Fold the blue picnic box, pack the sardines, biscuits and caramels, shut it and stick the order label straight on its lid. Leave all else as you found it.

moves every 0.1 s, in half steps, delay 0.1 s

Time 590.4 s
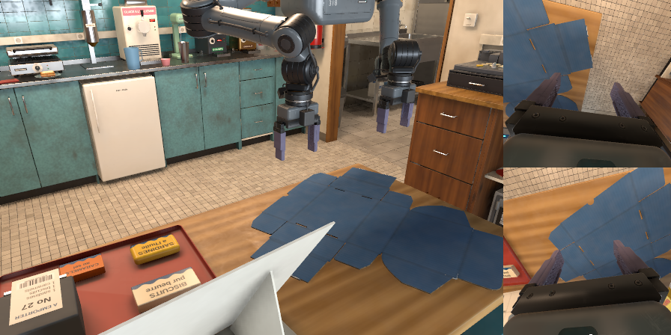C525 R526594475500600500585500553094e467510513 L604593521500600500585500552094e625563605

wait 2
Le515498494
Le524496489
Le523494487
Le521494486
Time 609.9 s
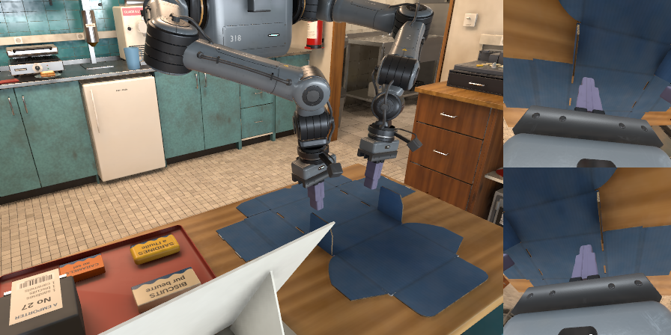C525 R531617449510599507416512447000e454522441 L575617476490599494416488448000e617521541

R407512539496500507500 L505512600506500492500
R405512539494500510500 L504512603506500492500e529500550
R408514541494500510500 L505512600506500492500e526496547
R409520538496500507500 L507518598505500495500
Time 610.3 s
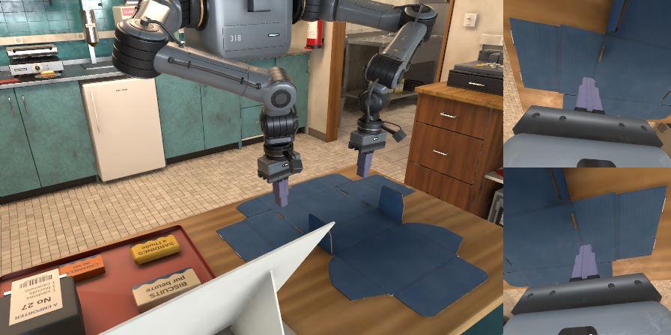C525 R513619456505600503415505447000e443522441 L576619496496600497415495447000e622521550

R410528536498500507500 L504528596505500495500
R416542534 L505542590
R428550531 L505550577
R457534518 L503534547
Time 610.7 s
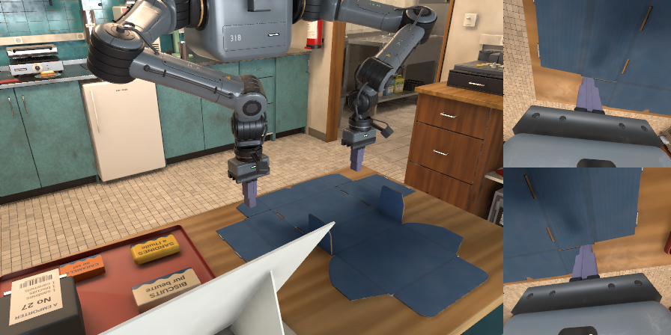C525 R493625464500600500415500447000e430525442 L578625517500600500415500447000e627524561

R487512506 L502512514
hold
hold
hold
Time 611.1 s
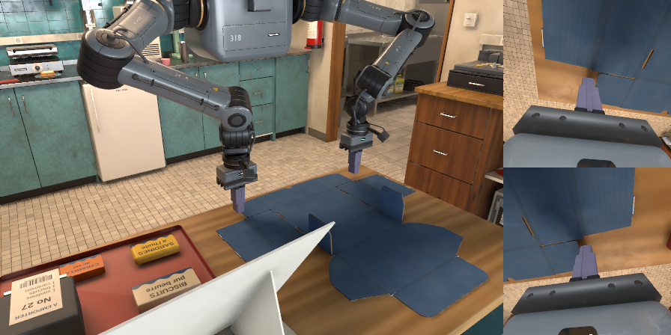C525 R488630467500600500415500447000e426527444 L578630523500600500415500447000e628526566

hold
R502514499498500501500 L495512495
R502526501e513510501 L490526494
R501524504e513508501 L491526498
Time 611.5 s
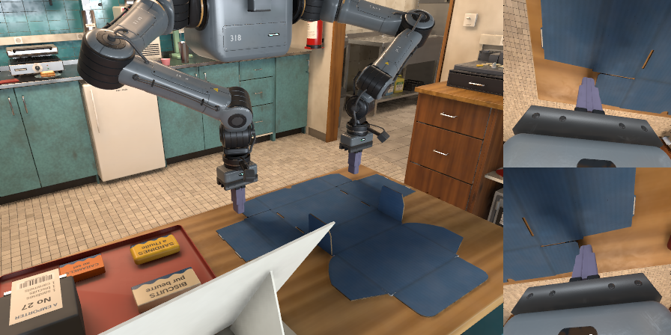C525 R488631467500600500415500447000e426528444 L578631522500600500415500447000e627527565

R501516504 L495516497
R505508505 L495508495
R508502506 L490500494
R507496504 L493496496
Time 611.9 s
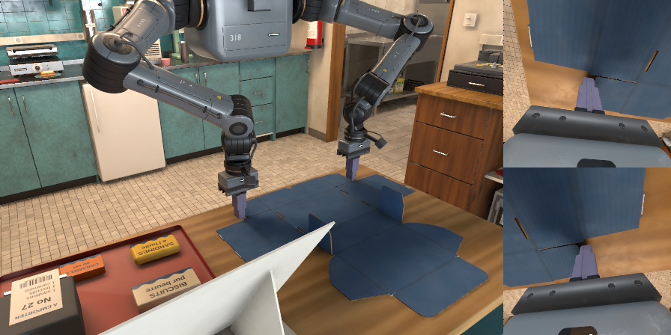C525 R489635467500600500415500447000e429529444 L576635522500600500415500447000e626529563

R505490503 L495490497500500500500
R505480503 L495480497
R507472504 L495472495
R510468506 L492468492
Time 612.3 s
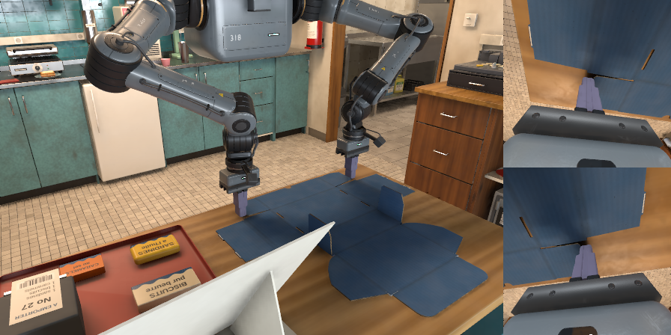C525 R489633468499600500415499447000e429528444 L575633522501600501415501447000e626528562

R514468506 L487468491
R517468510 L483468490
R518470512 L485470490
R505478503 L498478499e504482499
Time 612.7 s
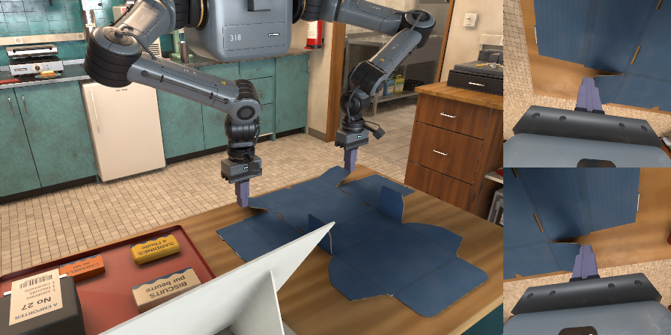C525 R491626469499600499415499447000e430526443 L574626520501600501415501447000e626525560

R488490493503500497500 L513490509497500503500
R477518486509500487500 L521518515492500515500
R476546488516500475500 L521546515487500527500
R484554496519500470500 L511552511483500530500
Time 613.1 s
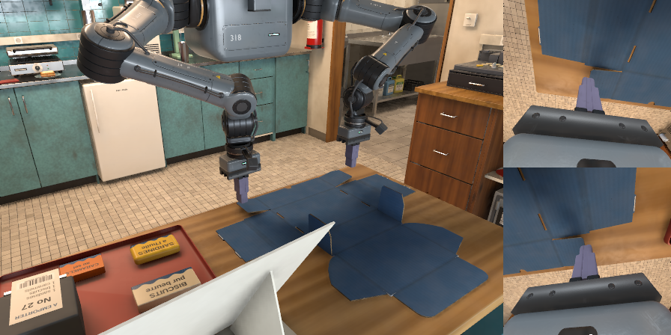C525 R490625468503600502415504447000e424524444 L575625521496600498415495447000e628523567

R498542499515500473500 L502542501482500526500
R503522497510500483500 L501524496488500516500
R503506497
R501500498499500498500
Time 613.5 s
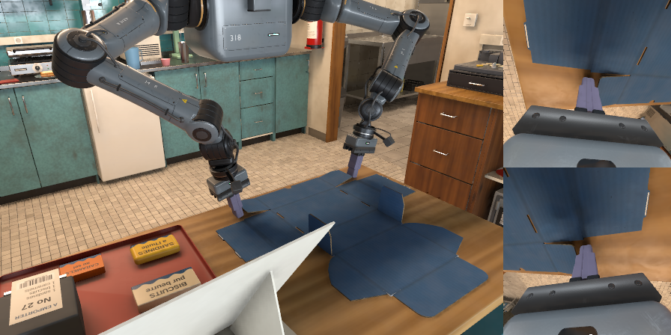C525 R488634467521597514418525449000e410527449 L577634522479597487418475449000e630527582

hold
R501500502
R507502504 L493500496
R513500509501500498500 L487500491498500501500
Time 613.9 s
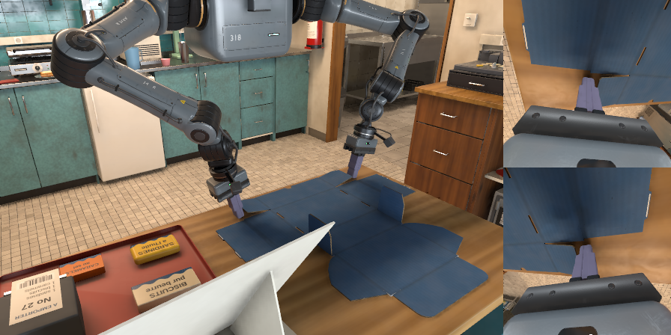C525 R488634467522597513418525449000e410528449 L577634522478597487418474449000e630527582

R513490509506500490500 L487490491494500508500
R512478507510500485500 L488478493490500517500
R518468514515500479500 L480468489486500523500
R528460519516498475500 L470460483484500525500
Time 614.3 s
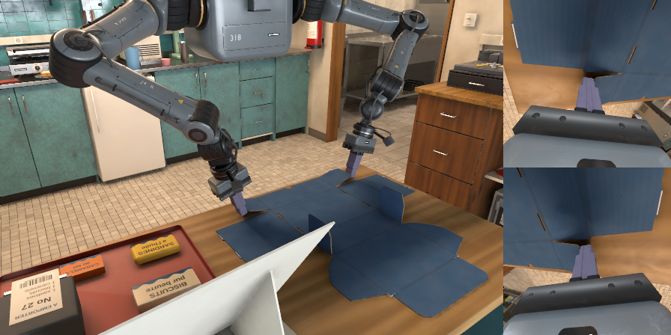C525 R490632468527595517420532450000e408527450 L574631520472595483420467450000e631527585

R541458526512500478500e487490504 L458458476487500520500
R548460530508500485500e507494494 L453462472492500515500
R553468533504500493500e526506489 L449470467
R553482533e537510483 L449482465
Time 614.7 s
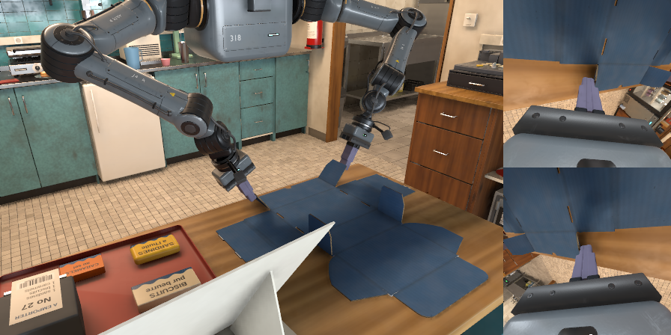C525 R498623474541587526426548453000e405525451 L566623516459587474426451454000e631525589

R553500533499500502500 L447498467501500498500
R550514532496500507500 L450512468504500493500e486518427
R545526529491500513500 L455524473508500485500e479518410
R538534525487500520500 L462534475511500480500
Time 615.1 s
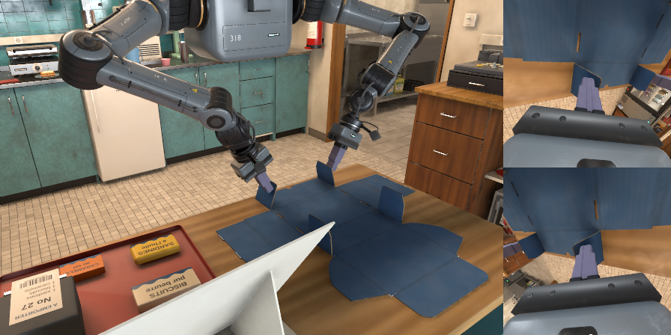C525 R511622481538589524425545452000e421530446 L554622508461589476424455453000e628530571

R526538518484500525500 L470538483514500477500
R520536511484500525500 L480538489518500474500
R512530507486500523500 L490530493516500475500
R505522503487500520500 L495522495511500480500
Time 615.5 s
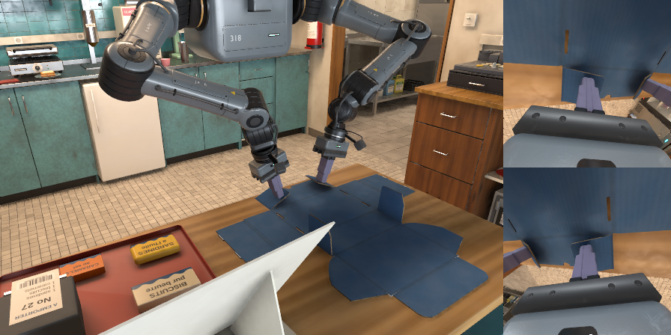C525 R516630485524596515419528449000e438534444 L548629505476596486419472449000e621533555

L499512498507500488500
R501498502497500503500 L500498500
R501470502 L498468501
R503436503 L496436499
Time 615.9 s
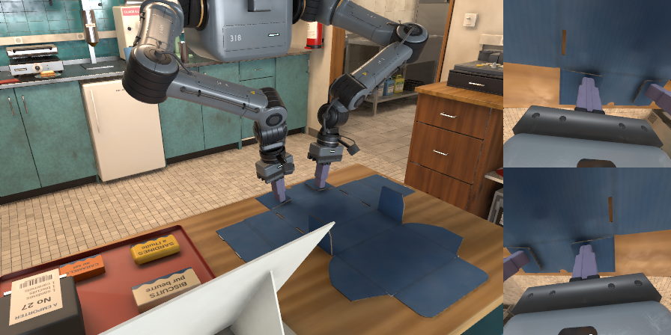C525 R517631485515599509417517448000e447534444 L548631504486599491417483448000e616533546

R507422504 L495422495
R508426506501504502500e518456489 L492428492500500500540
R494446508498528509500 L494460487501500498540
R477466508496554516500e536468494 L499492482505502495540
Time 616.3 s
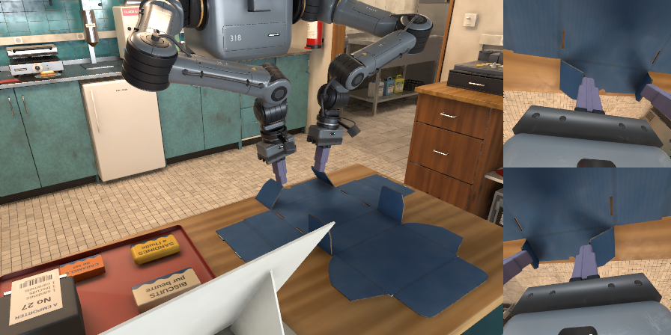C525 R518615486514599508414516451000e450526442 L546616503486599491416483448000e617526543

R468478511497564519500e550450494 L500504479505502495540
R467480509497566519500e557434496 L502506479505500495540
R468482511496568516500e551430498 L504506478504500493540
R464488514498570509500e530450502 L502506479504500493540
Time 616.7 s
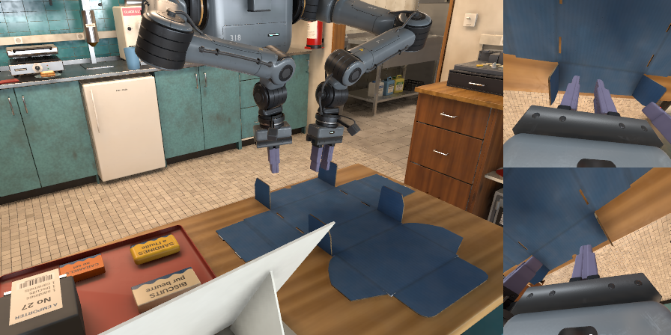C525 R512611488504600501401505490000e458517441 L547616499489599494416488448036e614525539

R463496515499570504500e502484499 L500506479504500493540
R463500517501570502500e484506496 L502506479504500493529
R464502519501570502500 L502506479503500495500e480488474
R464502519500570500500e491500498 L502506479503500495500e477482471
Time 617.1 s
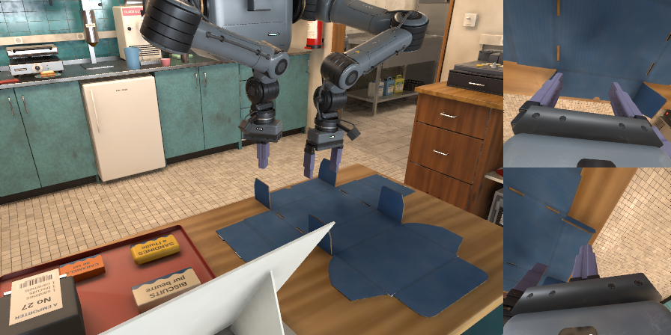C525 R504609492500600500409501542000e460511441 L547618494495600497415494447094e609525533

R464502519500570500500e495488497 L502506479504500493500e475482470
R465508516500564500500e491500498 L500510477504500493500e473486470
R479532508500540500500e492526500 L488526472e468506474
R496558501e491546505 L476542467e461522472
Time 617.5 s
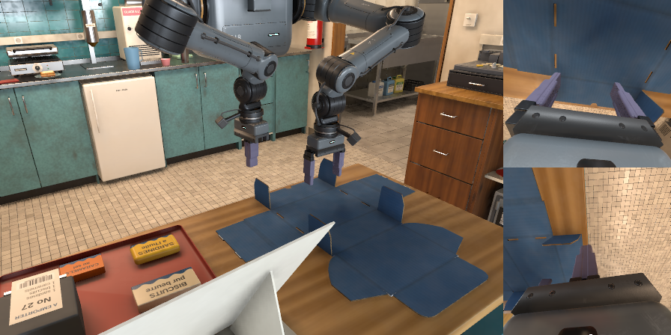C525 R496610495500600499442501581000e459511440 L547619489500600500415500447094e604521526

R501572498e487562506 L470552467
R503566495 L470548467
R501540498500500500500 L482530480
R501514498
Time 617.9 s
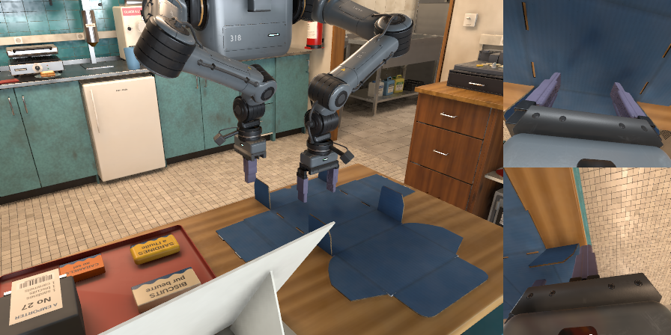C525 R496624495500600500447500585000e456523442 L542630482500600501415500447094e594527521

R502502499 L502500499
hold
hold
hold
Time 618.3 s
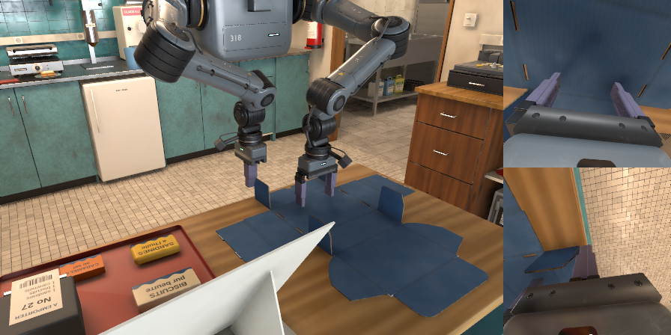C525 R496626495500600500447500585000e456524442 L541631481500600500415500447094e593528520

R502498493 L499510498
R505498488502500499500 L499522496500498500500
R506496486 L499526498
R508492485 L500520500
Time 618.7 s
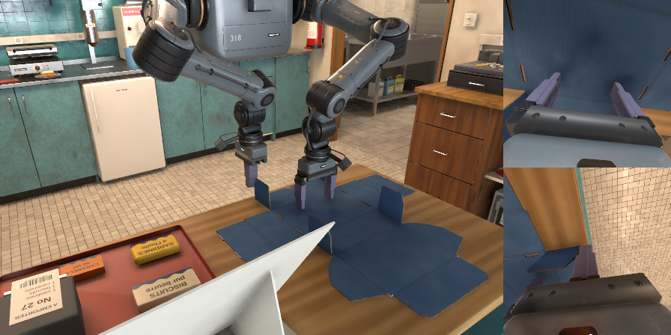C525 R497626494500600500447500585000e455524442 L541633481500600500415500447094e592529520

R514482482502500501500 L502516499
R516470475505500505500
R521466465507500504500
R525468458507502502500
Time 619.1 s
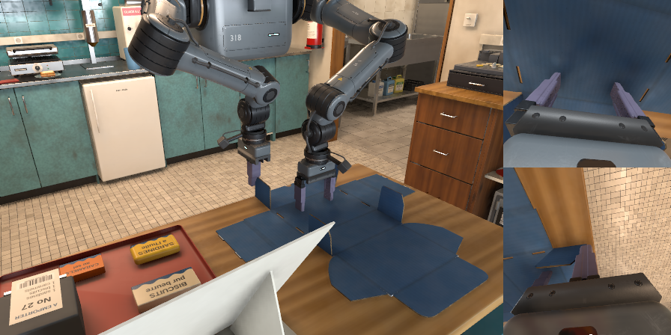C525 R499621489497600504446495584000e453518440 L541634480500600500416500446094e591530520

R529470455505502503500 L499516504
R531476454505500503500
R533484453505500503500e506480498
R530494452505500503500e510482499
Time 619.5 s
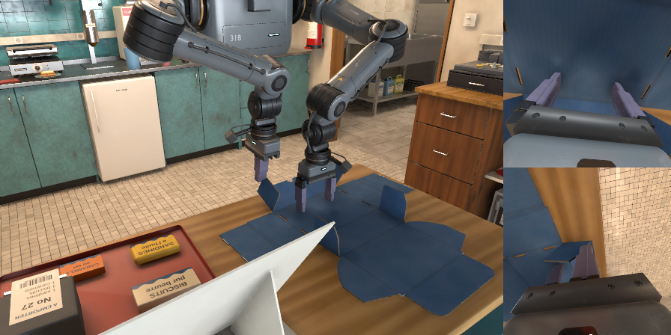C525 R504615482494599509447489584000e453514440 L541634480500600500416500446094e592530520

R532504450505500503500
R530514450505502503500
R527528455505502505500
R519532464505500505500
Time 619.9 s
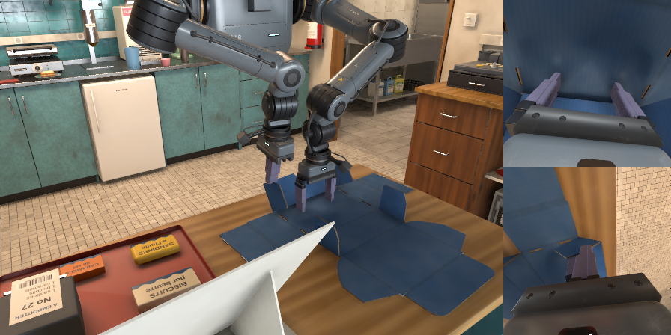C525 R512612470492599515448483584000e456511440 L541634480500600500416500446094e592530520

R503514489496498499500
R488490510483500492500
R485470514477500486500
R497462503479500485500
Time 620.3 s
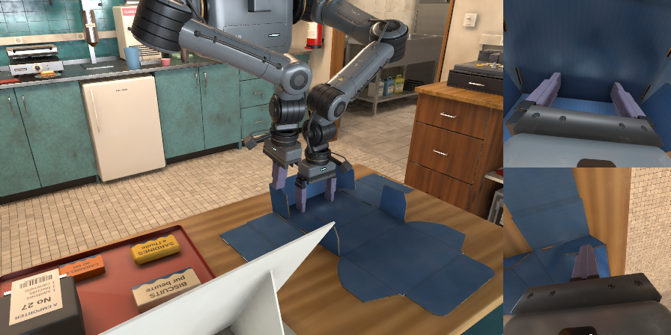C525 R513611467495600508447490584000e454509439 L541634480500600500416500446094e592530520

R520476467487500491500e502478499
R545496431e521486502
R557506413e534494503
R554508412
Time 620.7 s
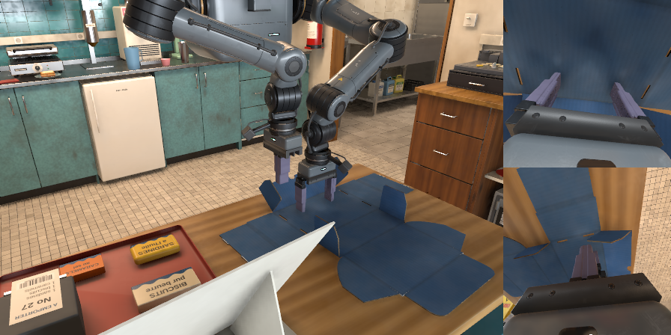C525 R518607460501600500447500585000e455506440 L541634480500600500416500446094e591530520

R554506412
R556506412
R556508412
R554508412
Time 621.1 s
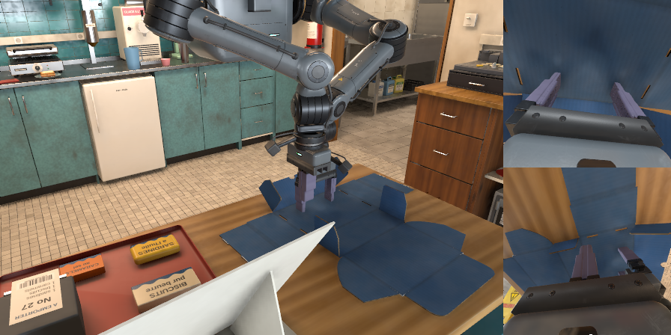C525 R531609440500600501447500585000e464507441 L541634480500600500416500446094e592530520

R554508412e578508528
R551512417
R530534452
R504560493
